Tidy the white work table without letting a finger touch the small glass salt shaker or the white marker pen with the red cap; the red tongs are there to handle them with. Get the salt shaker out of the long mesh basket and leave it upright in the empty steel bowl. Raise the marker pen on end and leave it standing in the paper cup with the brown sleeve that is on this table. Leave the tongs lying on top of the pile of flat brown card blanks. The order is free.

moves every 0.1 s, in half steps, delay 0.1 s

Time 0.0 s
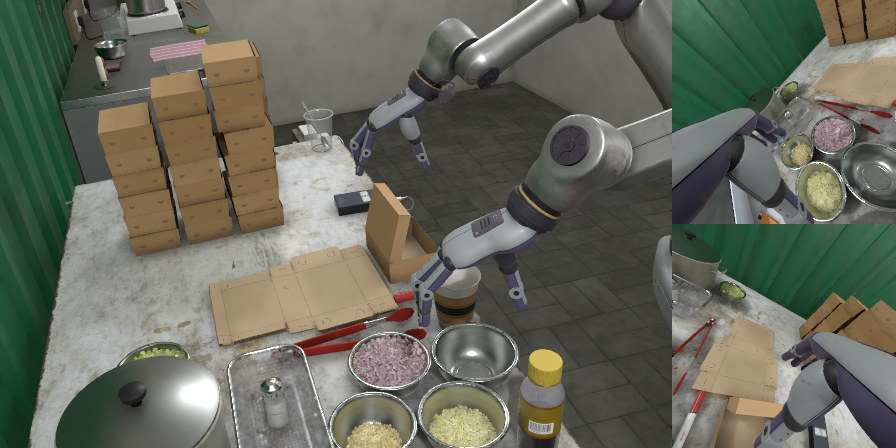C531 R516635524500600500400500507106t516488636i528615637m505616638r482616634 L535635414501600499600499492106t517512636i528385637m506384638r482384634

hold
Lm500501500
Lm500519500r501510502
Lm500542495r504541499
Lm500565476r506569479
Li500501500m500560461r505570459
Lr503543463
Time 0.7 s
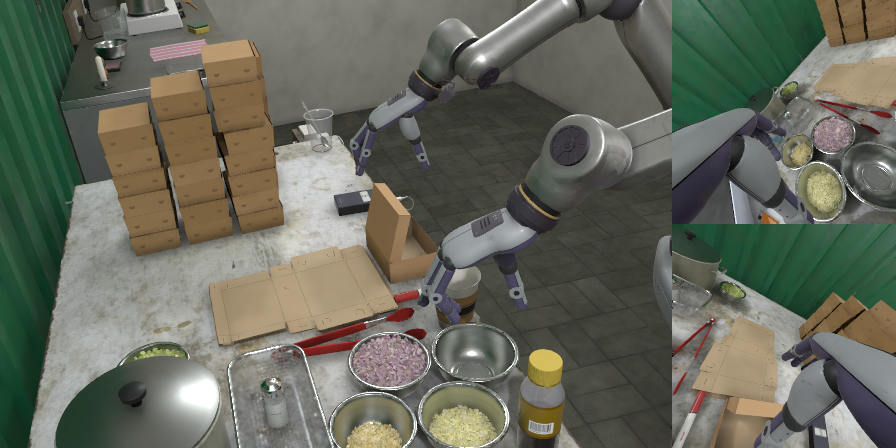C531 R516635524500600500400500507106t516488636i528615637m505616638r482616634 L535635415501600500600499492084t517512636i528385637m505438626r487438627

Lr501517478
Lm500504494r500505490
Li500501500r500504491
L500502503500502500500t500499500i500504501
L498504507500504500500t500493502i499510503m500501498r500502495
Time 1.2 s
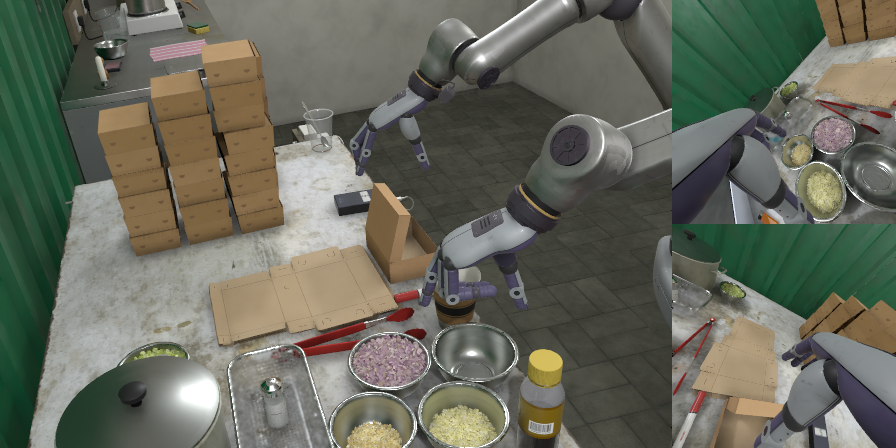C531 R516635524500600500400500507106t516488636i528615637m506616638r482616634 L535635415501600500600499492070t517512636i528387638m505463599r489469590

L496510517502506499500t500498501i500505501m500500499r500500499
L493514526502510499500t500495501i500501500
L490520534502514499500t500490502i500506501m500501498r500500498
L486522540504518499500t500499500i500500499m500500501r500500499
L486524543506520498500t500500499i500502499r500500501
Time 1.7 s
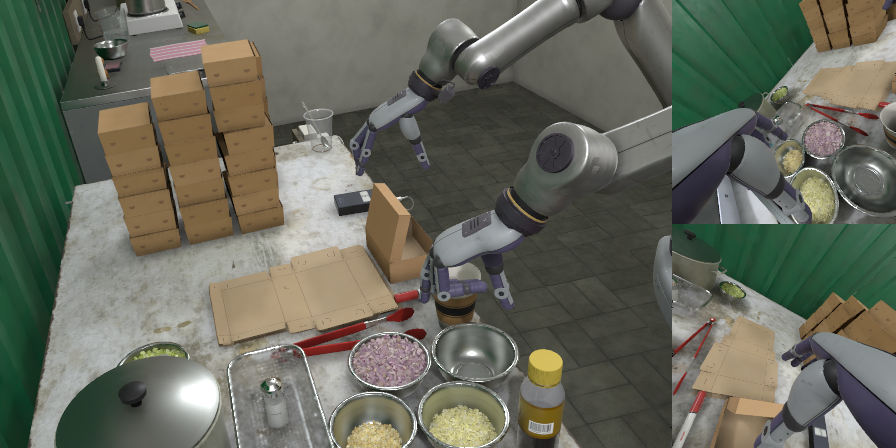C531 R516635524500600500400500507106t516488636i528615637m505616638r482616634 L532639423502600501598498481056t517503638i527396640m505464597r489470587

L487524541503518497500t500502499r500500501
L487526544503518497500t500494499i500503499
L487524544504518499500t500494501i500502501
L487524544504518499500t500493501i499511501m500501497r500501497
L487524541503518497500t500501499i500504500m500499500r500499500
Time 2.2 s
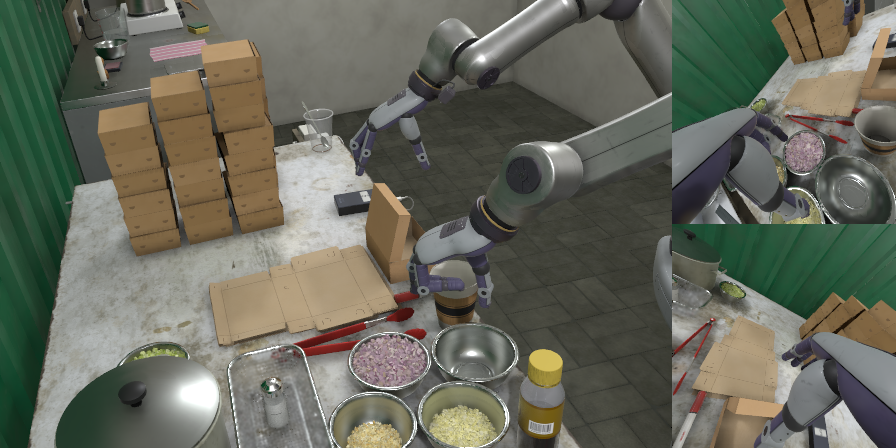C531 R516635524500600500400500507106t516488636i528615637m506616638r482616634 L529646435505600504593497464052t517499638i527399639m505464598r489470588

L486526543503520497500t500496499m500500501r500500501
L486524543503520497500t500494499i500501499
L487524541503518497500t500496500i500504500m500500501
L489524543504518499500t500496500i500505500
L487524544504518499500t500496500i500506500
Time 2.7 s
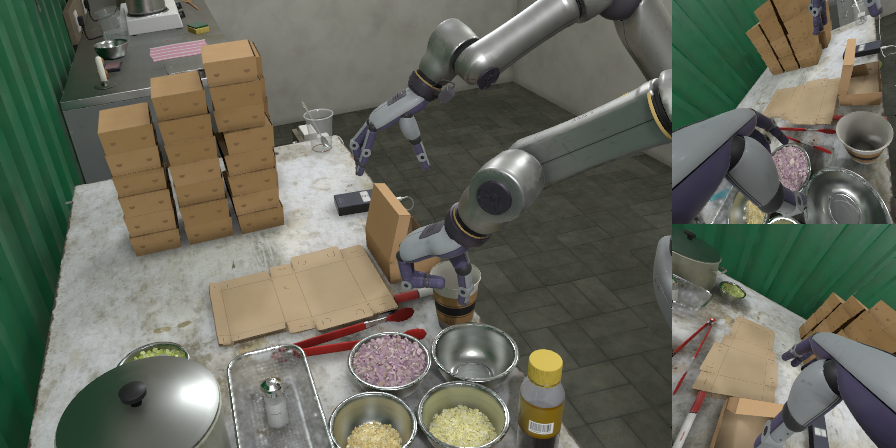C531 R516635524500600500400500507106t516488636i528615637m506616638r482616634 L525653447508599506585497447043t517494637i526405638m505464599r489470589

L486526543503518497500i500505500
L486526543503518497500t500496500i500505500
L487524544504520499500t500496500i500505500
L487524544504520499500i500505500
L486524543503518497500t500496500i500505500
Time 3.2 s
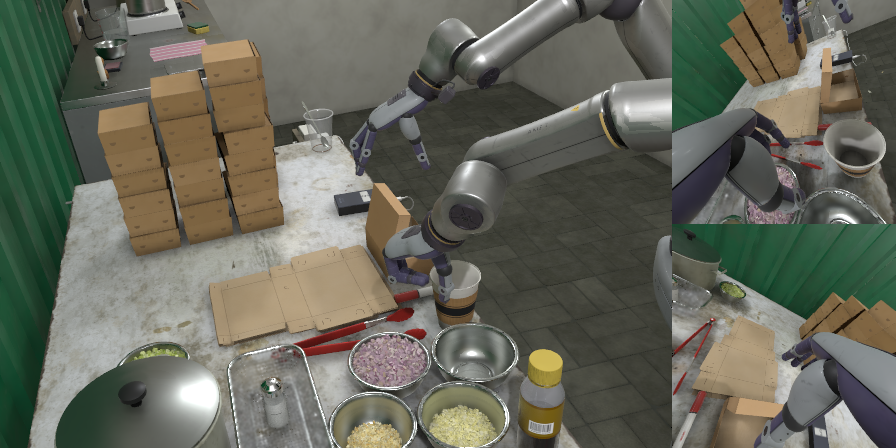C531 R516635524500600500400500507106t516488636i528615637m505616638r482616634 L522659458511599508575497434034t517489637i526412638m506464599r489470589

L487524541503518497500i500505500
L489526543504518499500t500496500i500504500
L487526544504518499500t500492500i500505500
L486524543503518497500t500495499i499506499m500500498r500500498
L486524543505520496500t501487498i499514497m500502495r500501495
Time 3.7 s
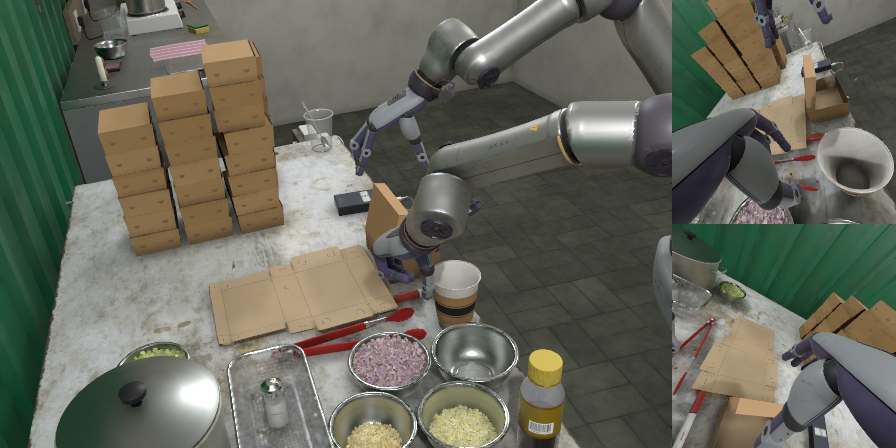C531 R516635524500600500400500507106t516488636i528615637m505616638r482616634 L519666470514599509562498422024t517482637i525419638m505464599r489470589

L487526544506520498500t500498500i500504500m500500499r500500499
L489524540504516499500t500497501i500501501m500500501r500500501
L491520536502514499500t499499501i500498502m500499503r500499503
L490516526502512499500t500496500
L493512516502508499500t500496499i500504499
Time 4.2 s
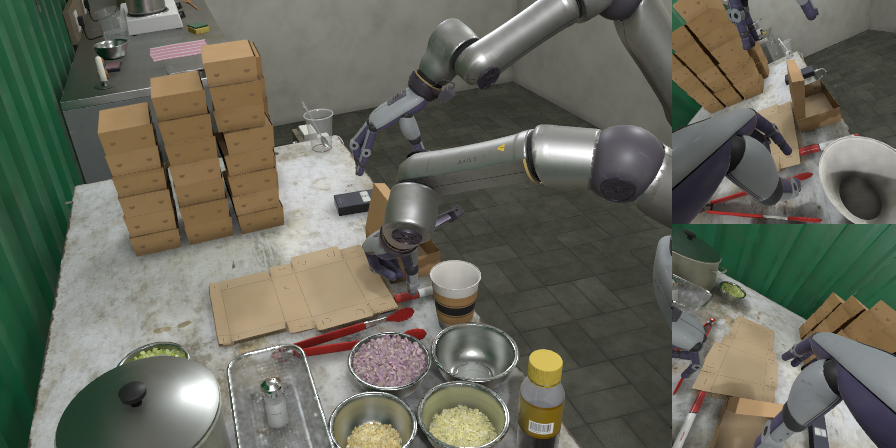C531 R516635524500600500400500507106t516488636i528615637m506616638r482616634 L516672481518598509548499412014t517475637i525426638m506464598r489469588

L496506508t500491498i499509497m500501496r500501496
Lt500498500i500499500m500499500r500501500
Li500497501m500500501r500500501
hold
Lm500500501r500499501
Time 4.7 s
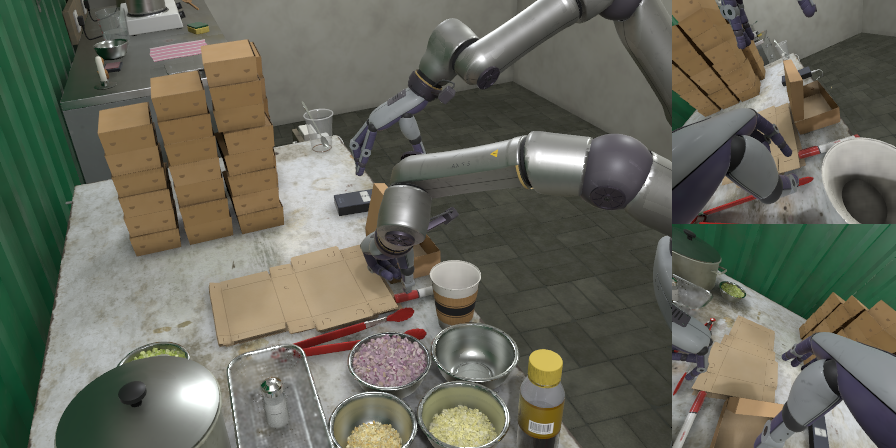C531 R516635524500600500400500507106t516488636i528615637m505616638r482616634 L515673482518598509547499412009t517471636i524427638m505464598r489470588

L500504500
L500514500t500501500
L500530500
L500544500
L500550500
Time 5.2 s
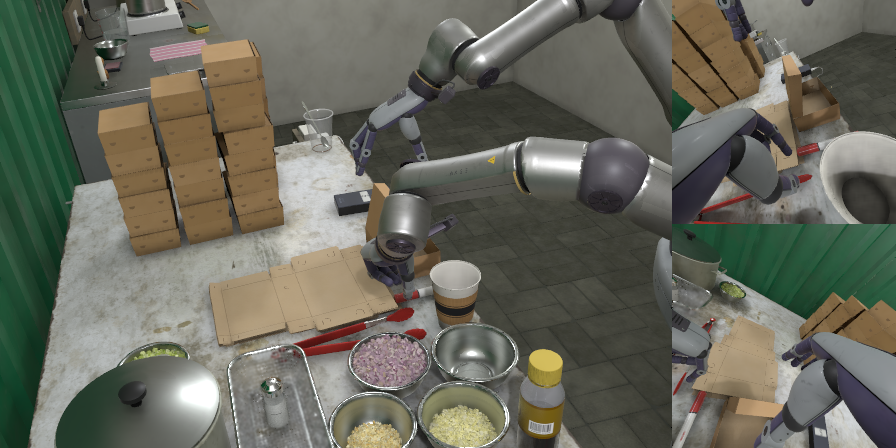C531 R516635524500600500400500507106t516488636i528615637m505616638r482616634 L515677482518598509547499412010t517472636i524427638m506464599r489469588

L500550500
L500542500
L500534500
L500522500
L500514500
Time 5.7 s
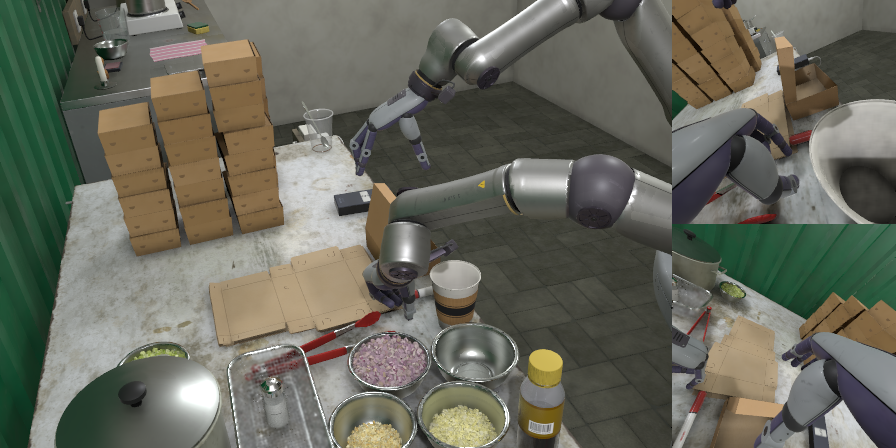C531 R516635524500600500400500507106t516488636i528615637m506616638r482616634 L515689482519598509547499412010t517472636i524427638m506464599r489469588

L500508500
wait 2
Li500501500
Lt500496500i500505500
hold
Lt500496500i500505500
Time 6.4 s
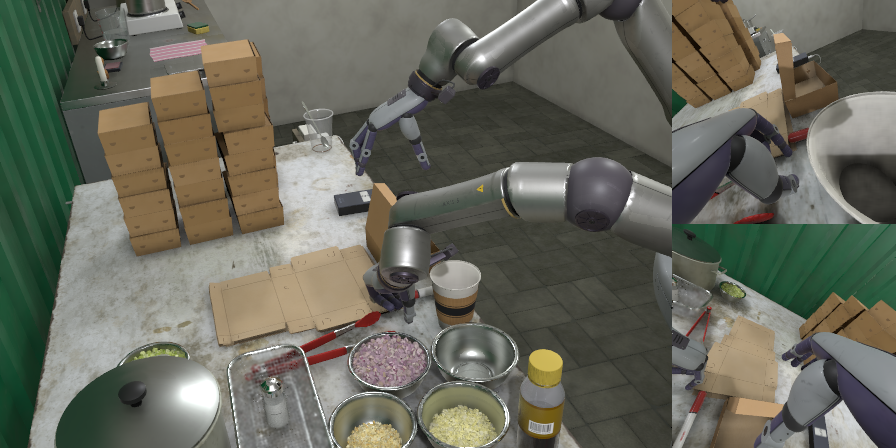C531 R516635524500600500400500507106t516488636i528615637m505616638r482616634 L515690482518598509547500412007t517470637i524429638m505464599r489469588

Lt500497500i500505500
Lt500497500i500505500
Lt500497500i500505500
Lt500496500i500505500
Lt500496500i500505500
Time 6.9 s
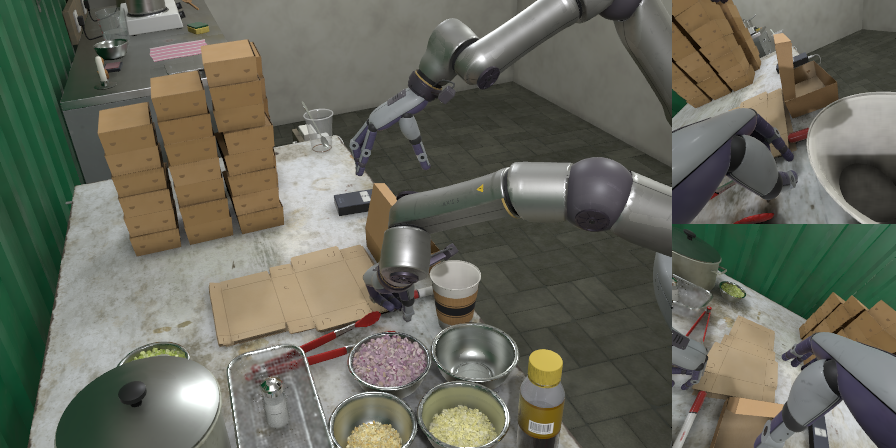C531 R516635524500600500400500507106t516488636i528615637m505616638r482616634 L515690482518598509547500412000t517465637i523437638m505464599r489469588

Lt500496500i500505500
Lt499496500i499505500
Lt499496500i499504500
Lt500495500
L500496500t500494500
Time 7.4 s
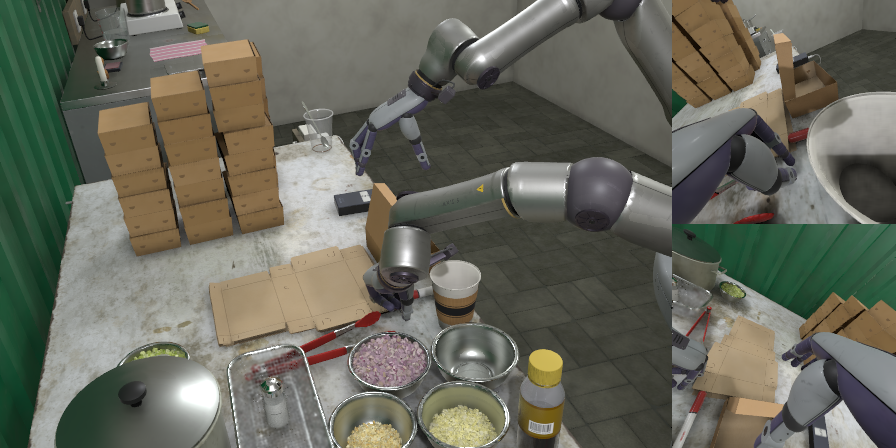C531 R516635524500600500400500507106t516488636i528615637m506616638r482616634 L515690482518598509547500412000t517462637i523444638m506463599r489469588

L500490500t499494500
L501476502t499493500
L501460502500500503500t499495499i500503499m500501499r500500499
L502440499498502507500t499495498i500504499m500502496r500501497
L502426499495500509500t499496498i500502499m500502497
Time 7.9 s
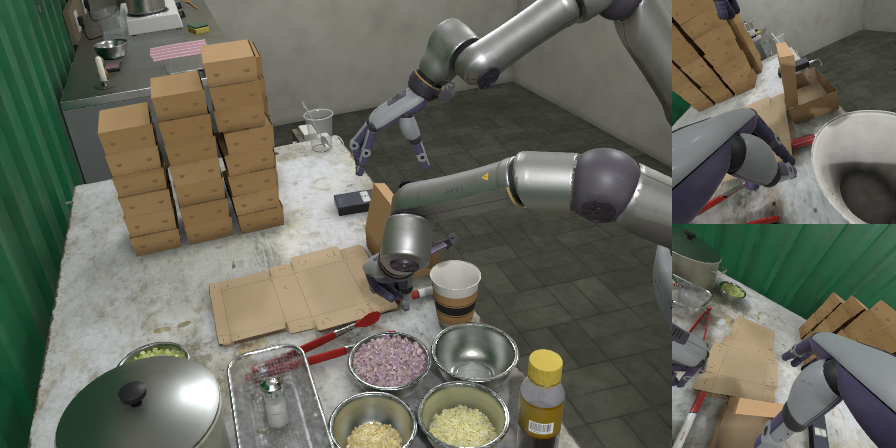C531 R516635524500600500400500507106t516488636i528615637m506616638r482616634 L515681482516598508546500411000t518458638i523445638m505463599r489469588

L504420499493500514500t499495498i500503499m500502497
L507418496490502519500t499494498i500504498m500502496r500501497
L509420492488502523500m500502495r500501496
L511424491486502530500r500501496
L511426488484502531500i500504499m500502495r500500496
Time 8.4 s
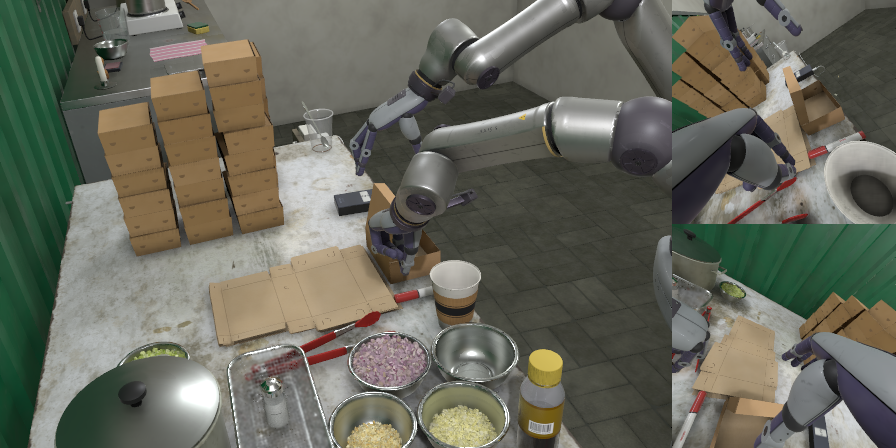C531 R516635524500600500400500507106t516488636i528615637m505616638r482616634 L516660480496600499545500411000t518457637i523445638m505464597r489471582

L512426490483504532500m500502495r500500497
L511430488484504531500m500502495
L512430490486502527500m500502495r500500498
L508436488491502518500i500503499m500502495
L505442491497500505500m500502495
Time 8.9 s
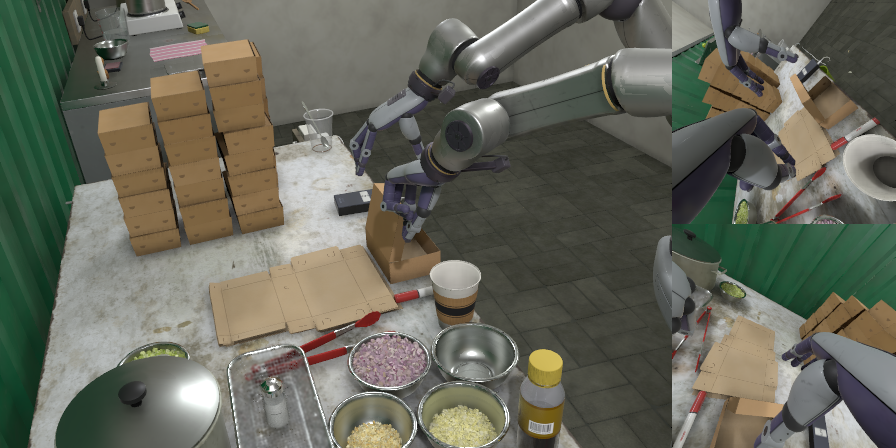C531 R516635524500600500400500507106t516488636i528615637m506616638r482616634 L518640477471595486543500410000t518457637i523445638m506465595r489471579

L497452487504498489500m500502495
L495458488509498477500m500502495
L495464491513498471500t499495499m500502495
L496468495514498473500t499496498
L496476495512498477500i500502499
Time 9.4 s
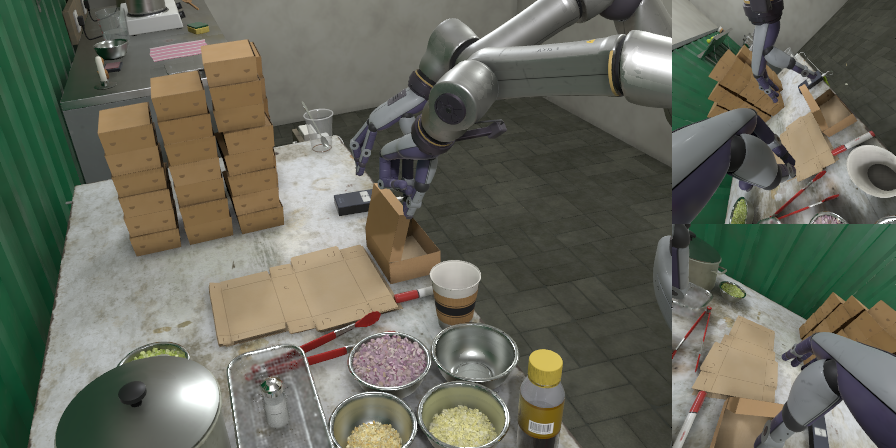C531 R516635524500600500400500507106t516488636i528615637m506616638r482616634 L518629474489599495545500411000t518457637i523445638m505466592r489471578

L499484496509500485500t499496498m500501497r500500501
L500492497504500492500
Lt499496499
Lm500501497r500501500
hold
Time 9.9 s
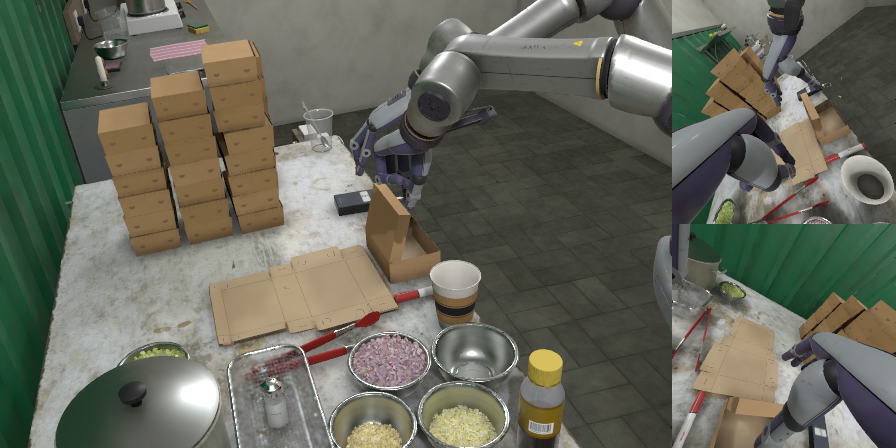C531 R516635524500600500400500507106t516488636i528615637m505616638r482616634 L519627474497600498545500411000t518457637i523445638m506466592r489471579

Lr500500499
L496504501
L493514504500498500500
L487534506502496499500t499497499i500502499m500501498r500500501
L479552507502494499500t499499499i500499500m500499502r500499505
L474568509502492499500t499505500i501491501m500499504r500499509
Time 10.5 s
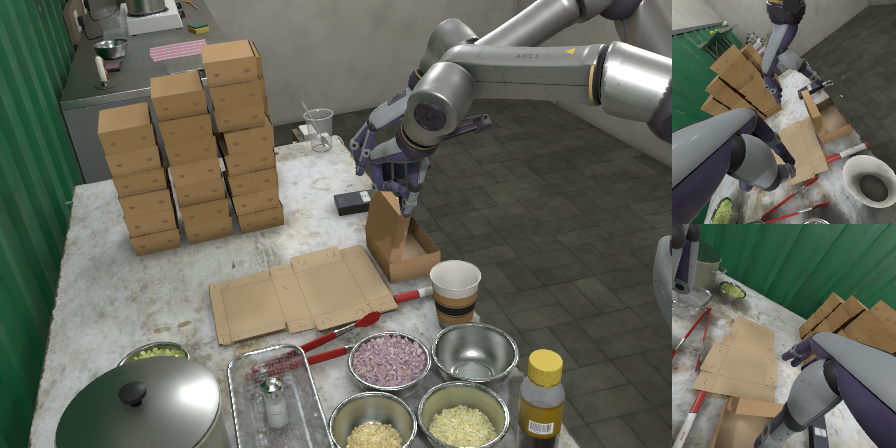C531 R516635524500600500400500507106t516488636i528615637m506616638r482616634 L516634475498600499548500412000t518457637i523444638m505466592r489471580

L468576511500490500500i501491501r500498509
L466582512500488500500t498507500i501492500m500499504
L466584512502488499500r500499502
L466582512502490499500t498506500i500496499m500498504
L466582512502490499500t498503500i500497500
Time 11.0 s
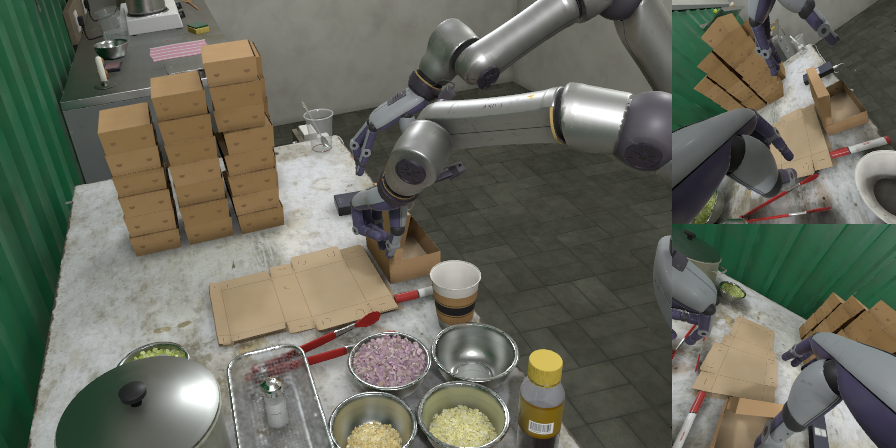C531 R516635524500600500400500507106t516488636i528615637m506616638r482616634 L508654478499600499556500417000t517463636i524434638m505465596r489469588

L468582511502490499500t499506500i501494500
L470584511500492500500t500502500i500498500
L476578509501494502500t501504501i501496500
L484572506501494502500
L491564502500496500500
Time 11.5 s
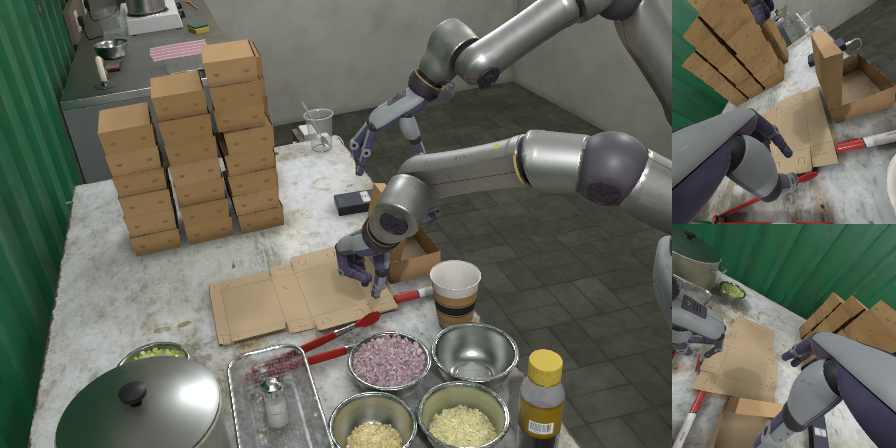C531 R516635524500600500400500507106t516488636i528615637m505616638r482616634 L500676481500600500562500421007t516469637i524429638m506464598r489469588

L497552503t500501500
L498540501
L500530500
L500522500
L500514500
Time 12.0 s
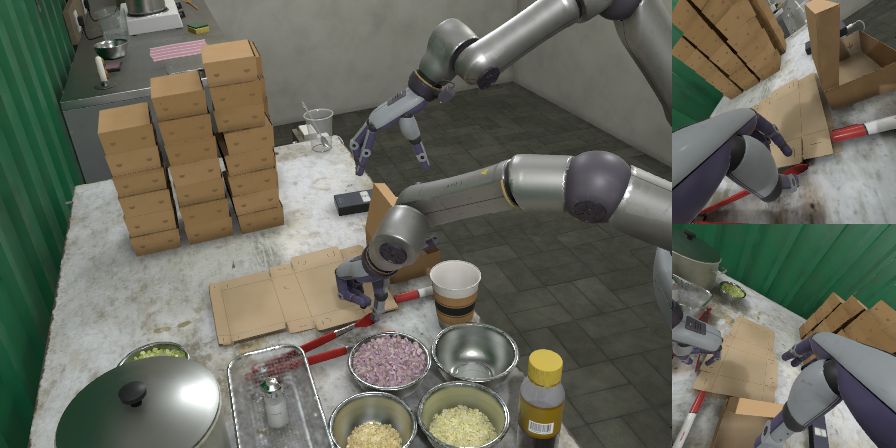C531 R516635524500600500400500507106t516488636i528615637m506616638r482616634 L499688481500600500562500422009t517471637i524427638m506464598r489469588

hold
hold
Lt500498500i500501500
Lt500494500i500505500
hold
Lt500494500i500505500
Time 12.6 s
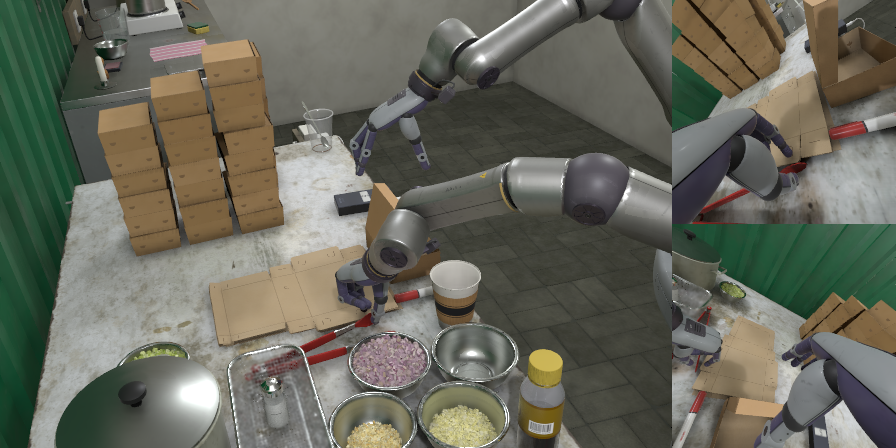C531 R516635524500600500400500507106t516488636i528615637m505616638r482616634 L499689481500600500562500422004t517467637i524430638m506464598r489469588

Lt500495500i500505500
Lt500495500i500505500
Lt500495500i500505500
Lt500494500i500505500
Lt499493499i499505500
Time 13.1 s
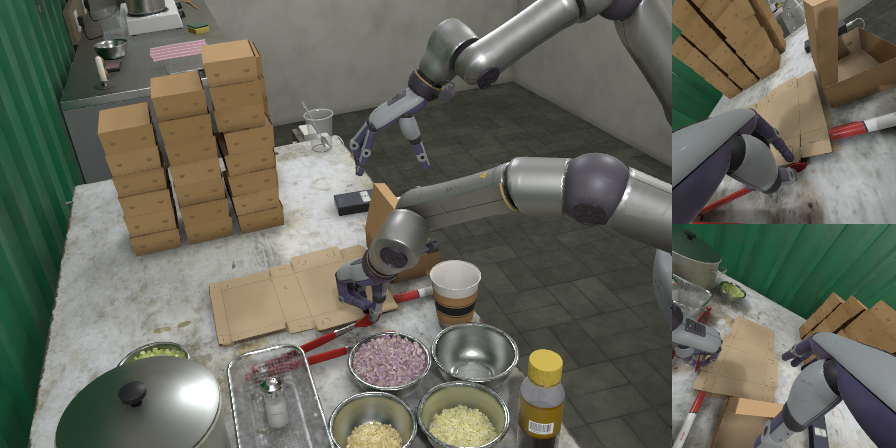C531 R516635524500600500400500507106t516488636i528615637m505616638r482616634 L499689481500600500562500422000t517462638i523438638m506463599r489469588

Lt499498499i499506500
Lt499496499i500503500
Lt500492498i500504498m500502498r500501498
Lt500487496i499507496m500502495r500502495
Lt500486495i499509495
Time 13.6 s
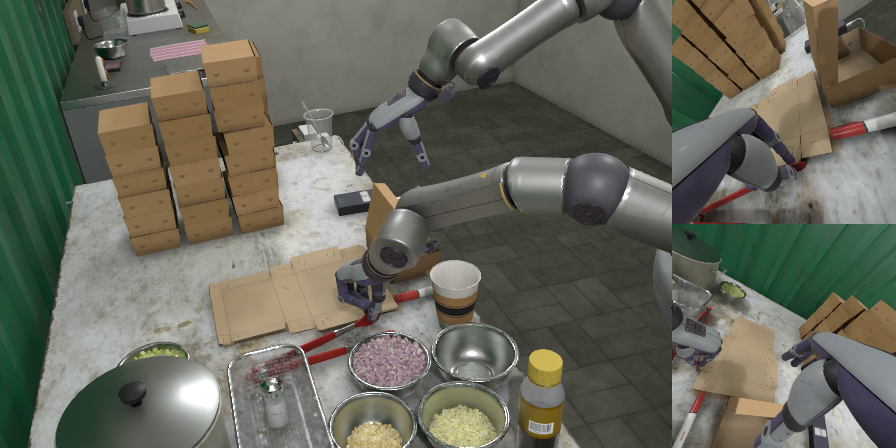C531 R516635524500600500400500507106t516488636i528615637m506616638r482616634 L499689481500600500562500422000t518460638i523442638m505463599r489470587

Lt500487496m500502495r500501495
L500500500i499510496m500502495r500501495
L500496500m500502495r500501495
L500492500m500502495r500501495
L502478499m500502495r500501495
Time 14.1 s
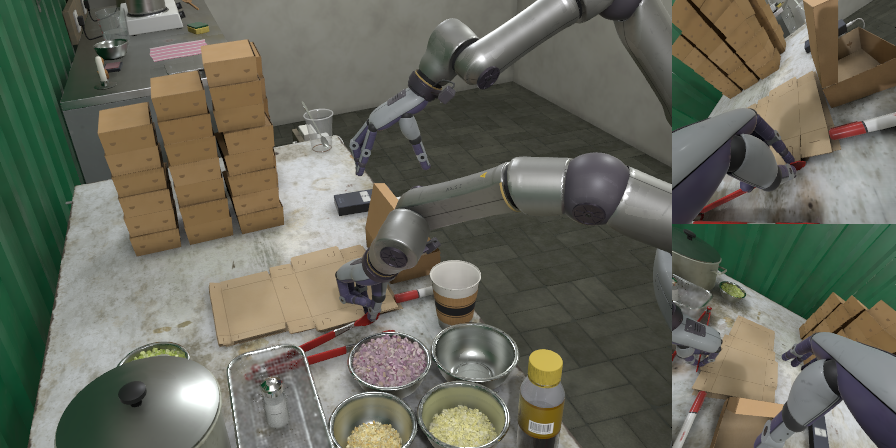C531 R516635524500600500400500507106t516488636i528615637m506616638r482616634 L499689481500600500562500422000t518458637i523442638m506464595r489472579

L504462499500502503500m500502495r500501495
L506446501497504505500m500502495r500500495
L507434502495506507500
L513426500494508508500m500502495r500500496
L517422496490510513500
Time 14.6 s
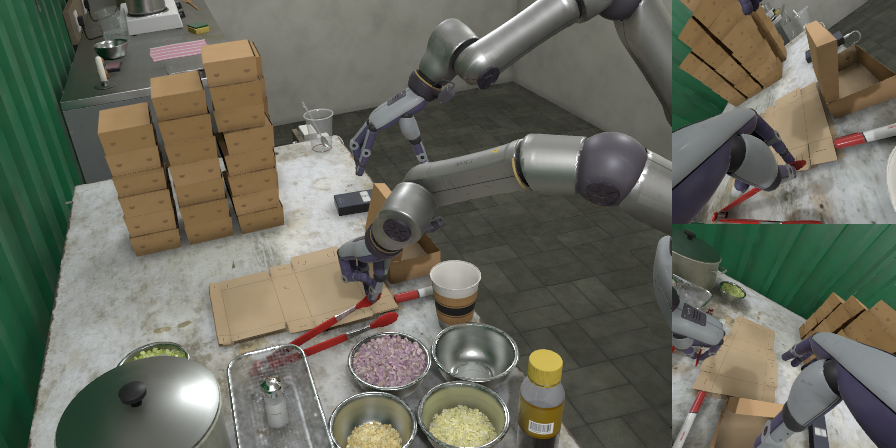C531 R516635524500600500400500507106t516488636i528615637m505616638r482616634 L501675481496600498560500420000t517458637i523442638m505465592r489472572

L525422495488510517500
L532420495487512521500m500501495
L538422492485514523500
L541422490485514525500
L540424488486512524500m500501495
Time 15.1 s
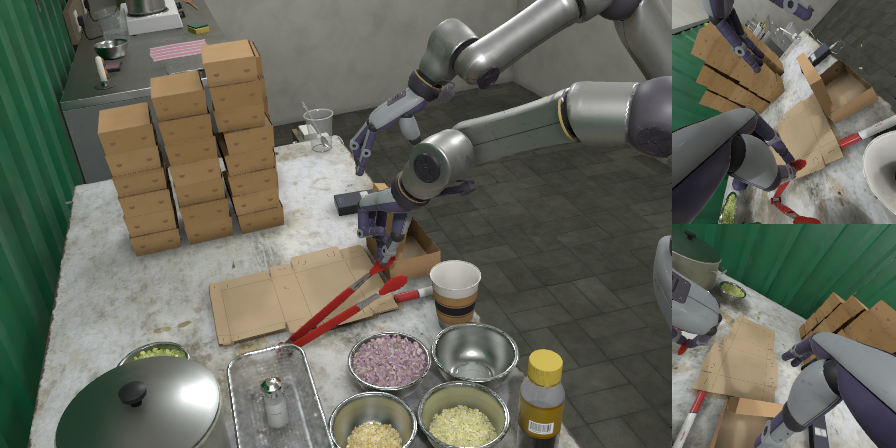C531 R516635524500600500400500507106t516488636i528615637m505616638r482616634 L509652478474595486549501413000t517458637i523443637m506465589r489473570

L538426490488512520500
L530432489493510511500
L522440489499506498500m500501495
L514450489504500486500
L511458491511498475500
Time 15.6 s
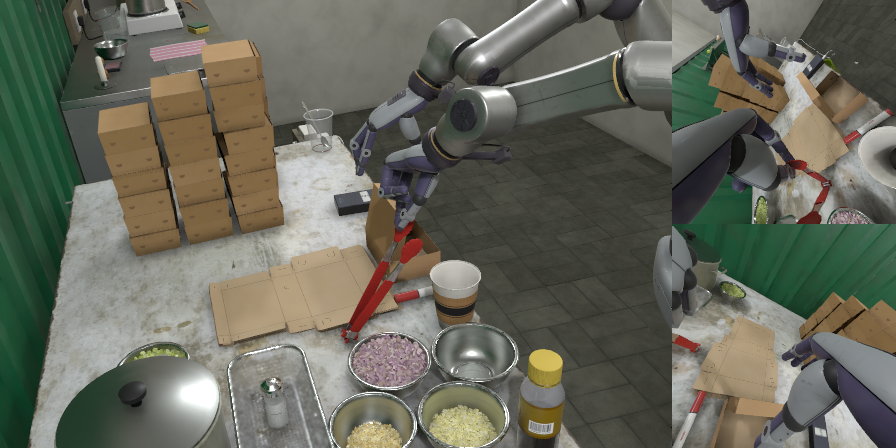C531 R516635524500600500400500507106t516488636i528615637m505616638r482616634 L516636475466593484543500410000t516458637i523443637m506466586r489473570

L508462494513498471500t502488496m500501495
L506468495513498471500
L503476495511498478500
L502482496509498485500m500501496
L502490499504500492500
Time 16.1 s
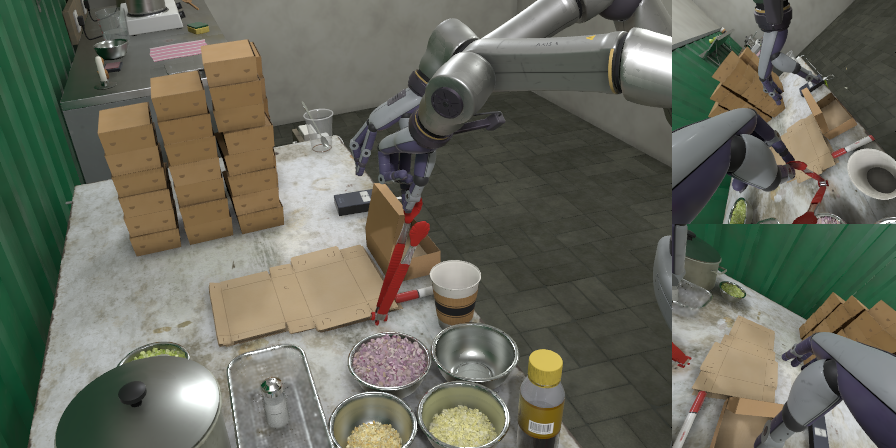C531 R516635524500600500400500507106t516488636i528615637m506616638r482616634 L519627474488599495545501411000t516458637i523443637m506466583r489473570

L500498500
hold
hold
hold
L499502498502500496500
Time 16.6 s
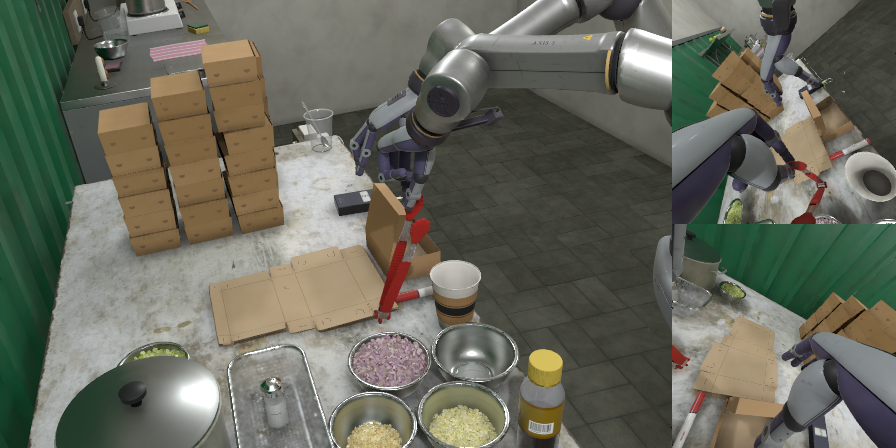C531 R516635524500600500400500507106t516488636i528615637m506616638r482616634 L519626474490599495545500410000t516458637i523443637m506467582r489473570

L497504497504500492500t504488496m500501497
L495510494507500486500
L495512494509500482500
L495518494508500481500
L498518494507500484500
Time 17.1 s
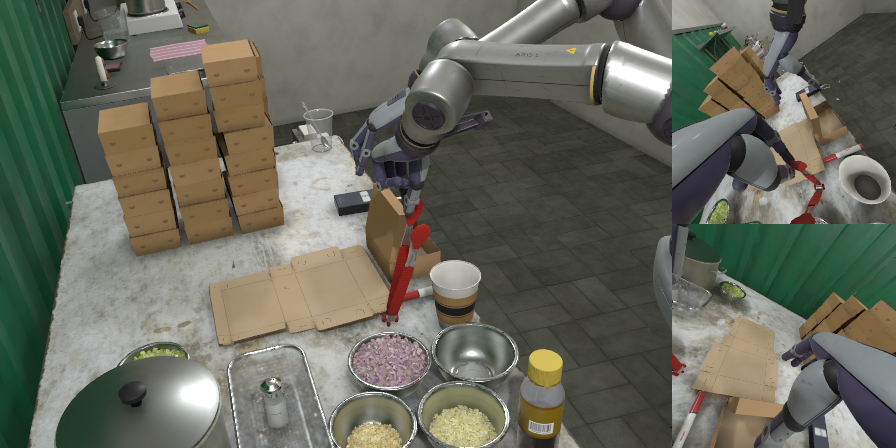C531 R516635524500600500400500507106t516488636i528615637m506616638r482616634 L518629473502600501545500411000t516458637i523443638m506467581r489473570

L496516495505500491500
L493510498502500496500
L486506499500500500500
L476504496497498505500
L462504498495498512500
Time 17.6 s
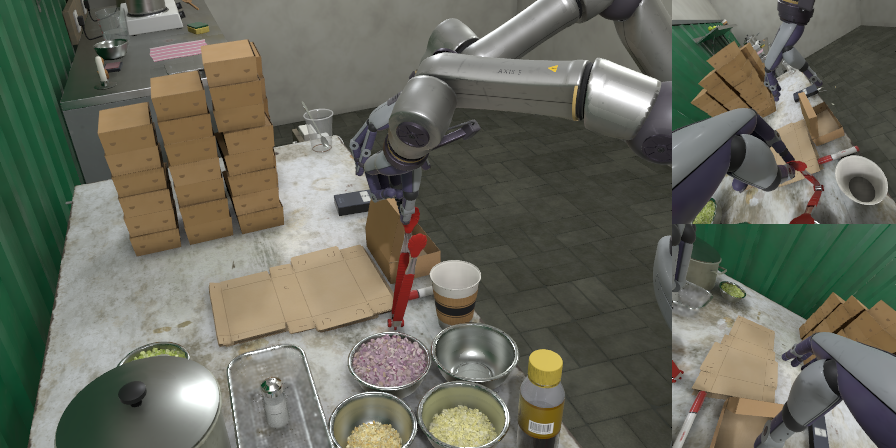C531 R516635524500600500400500507106t516488636i528615637m506616638r482616634 L515632472506600503545500411000t516457637i523443638m505467581r489473570

L449506498493500516500
L437510495490500519500
L431516495486500524500
L432524496486502527500
L433532498486504530500
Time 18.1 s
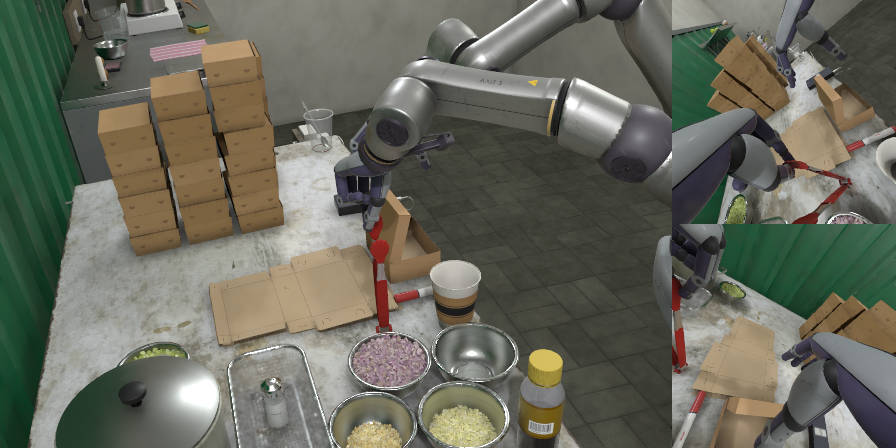C531 R516634524500600500400500507106t516488636i528615637m506616638r482616634 L500634471489599495545500411000t516458637i523443637m506467581r489473570

L436542498484502531500
L439550498483502530500t506488497m500501497
L440558500484504528500
L440566500486506527500
L442572499485506525500t503488496
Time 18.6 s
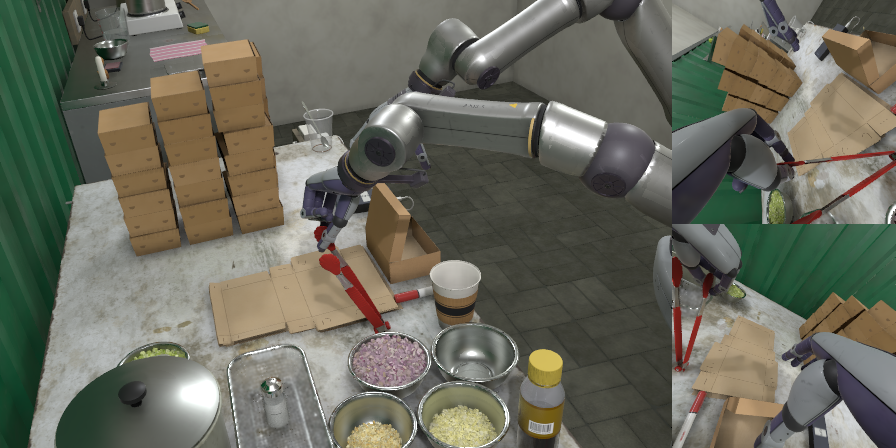C531 R516634524500600500400500507106t516488636i528615637m506616638r482616634 L479642469459589482542501409000t514459637i523444637m506467581r489473570

L443584500486506524500
L446582500489506522500
L450588499491504518500
L454586501491504518500
L459578500488504517500
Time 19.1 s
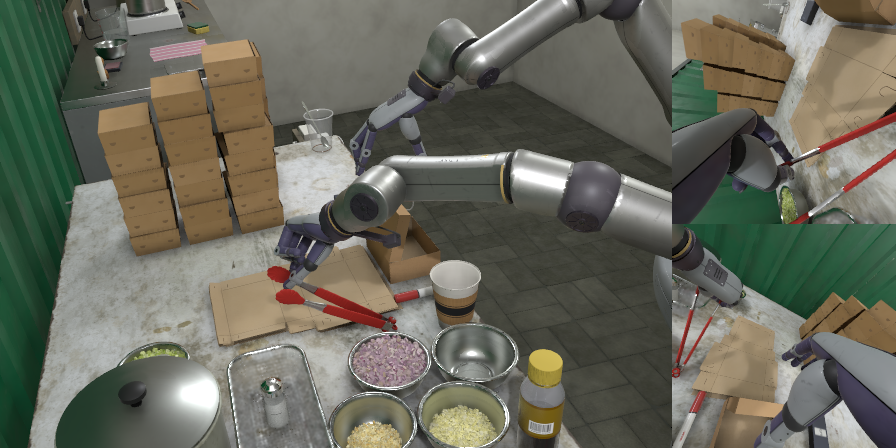C531 R516635524500600500400500507106t516488636i528615637m505616638r482616634 L464663468442578476538500407000t514459637i523443637m506467581r489473570

L468580503484506516500
L474574503480506514500
L480572504477508513500
L485564504476508512500
L490554503479506512500
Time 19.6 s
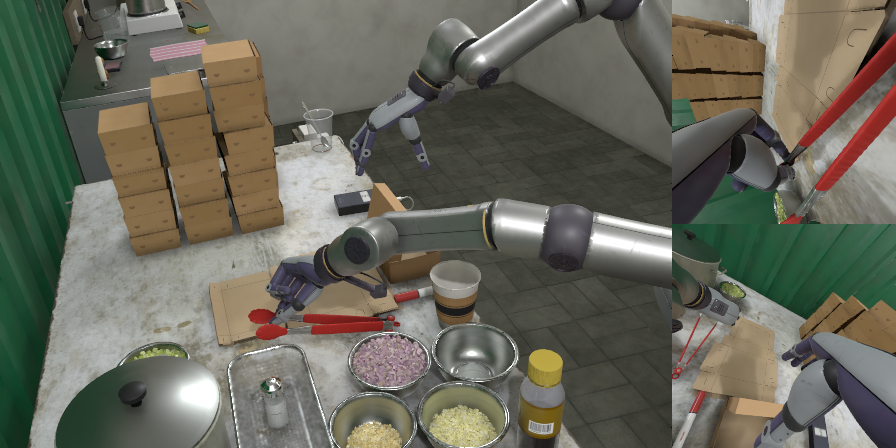C531 R516635524500600500400500507106t516488636i528615637m505616638r482616634 L457680468432566468533489406000t515459637i523443637m505467581r489473570

L494544505482506510500
L497528503488504507500
L500518503494504505500
L500508500
hold
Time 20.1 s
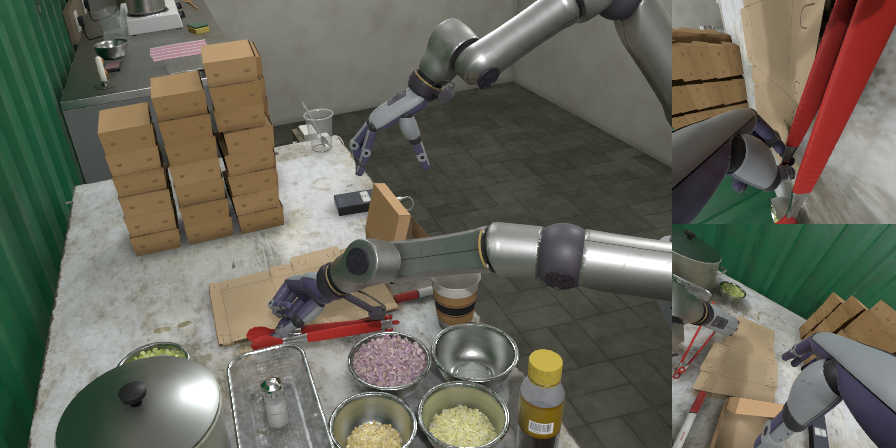C531 R516635524500600500400500507106t516488636i528615637m505616638r482616634 L456689469427558463530479407000t515458637i523443637m506467581r489473570

hold
hold
hold
Lt501488496
hold
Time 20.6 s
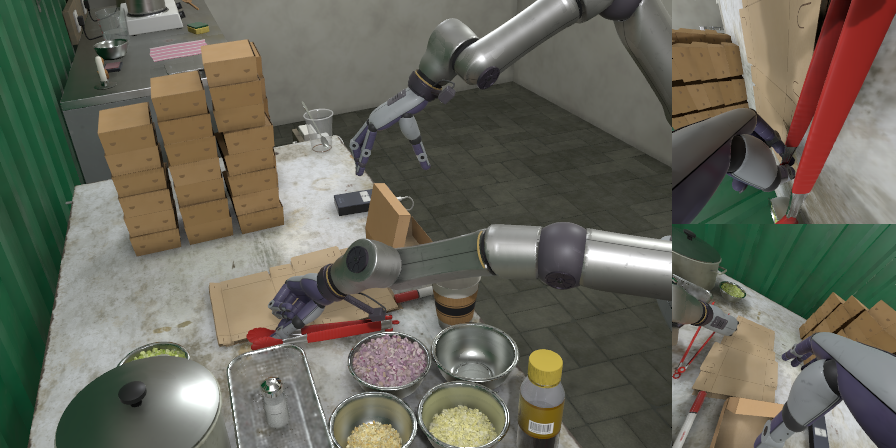C531 R516635524500600500400500507106t516488636i528615637m506616638r482616634 L456689469427558463530479407000t515458637i523443637m505467581r489473570

hold
Lt501491497i500507497m500501498
Lt500497499i500502499m500500499
Lt500501500i500499500m500499500
Lt500501500i500499500m500500499
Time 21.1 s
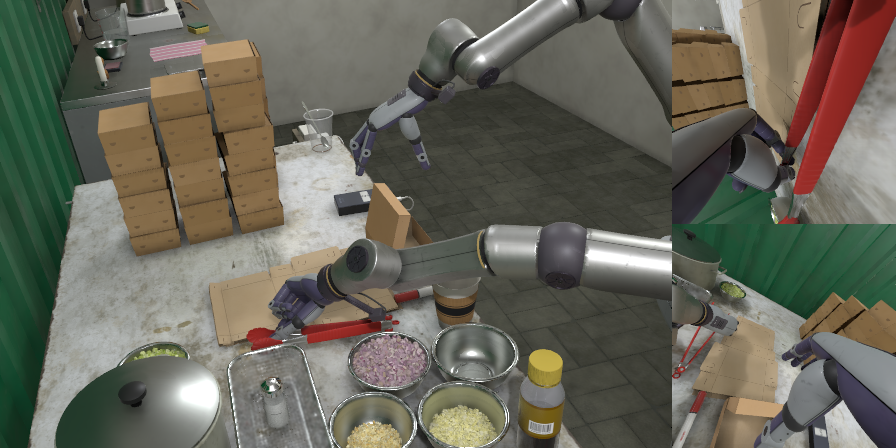C531 R516635524500600500400500507106t516488636i528615637m505616638r482616634 L456689469427558463530479407000t515459637i523442637m505467581r489473570

Lt500502500i500498500m500500499
Li500498500
Lt499504499i500494500m500500503r500500503
Lt500508499i501489500m500499504r500499510
Lt500509499i501488500m500500509r500499512
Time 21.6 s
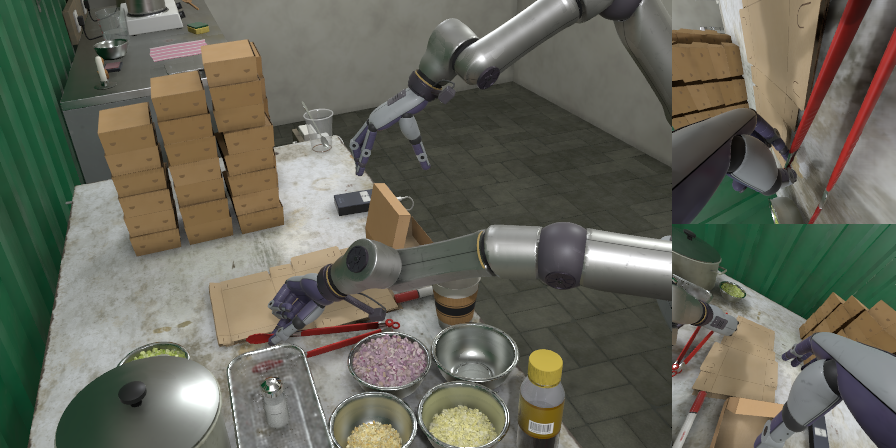C531 R516635524500600500400500507106t516488636i528615637m505616638r482616634 L456689469427558463530479407000t516464637i524437638m505467582r489473571

Lt501505500i501493500m500497510r500498510
Lt500501500i500499500m500497510r500498509
Lm500497509r500498506
Lt500499500i500501500r500498505
L500494500r500499502
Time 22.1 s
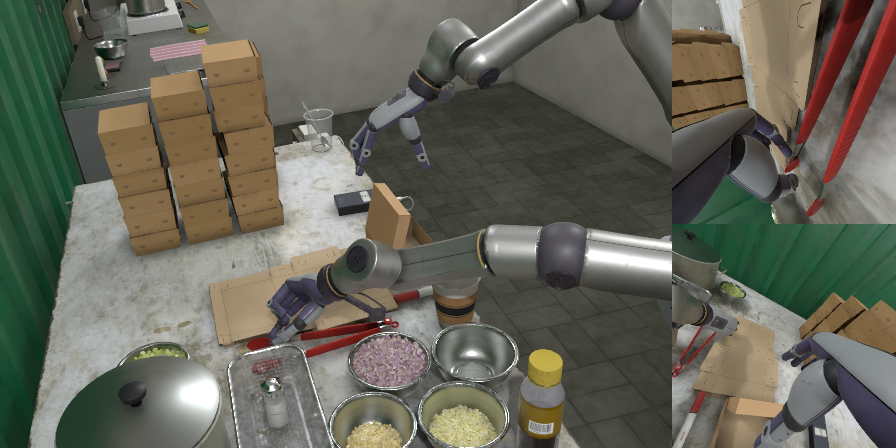C531 R516635524500600500400500507106t516488636i528615637m506616638r482616634 L456689469427558463530479407007t516470637i524429638m506464596r489470587

L503488500502500499500t500501500i500498500
L504476499502500496500m500500501
L508466501503500495500t500503500i500496500
L521460503507500489500
L535456502509500482500t500503500i500497500
